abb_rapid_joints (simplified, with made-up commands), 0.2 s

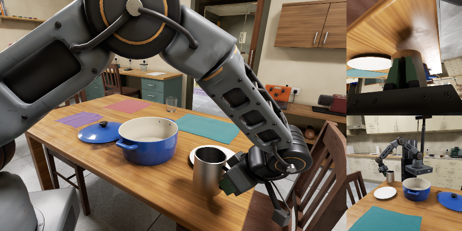R joints 92 48 86 31 66 44, 131 -478 855, 48 24 -84, -43 90 1, 10. Torso joints 478. Camera -204 -248 1191, 91 -21 -36, -22 -98 2
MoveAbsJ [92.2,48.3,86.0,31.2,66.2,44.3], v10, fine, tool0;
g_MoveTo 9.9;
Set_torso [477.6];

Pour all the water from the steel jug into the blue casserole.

MoveAbsJ [92.4,47.8,85.8,31.3,67.2,44.4], v40, fine, tool0;
g_MoveTo 0.0;
